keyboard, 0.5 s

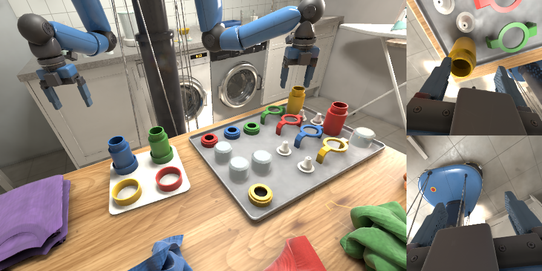R -458 277 610, 0 100 0, -100 0 -7, 94. L 308 293 692, -1 100 0, -100 -1 6, 71. Base. Camera 423, -4 58 81, 100 7 0

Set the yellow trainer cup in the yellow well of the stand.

L> d17 f1 w8
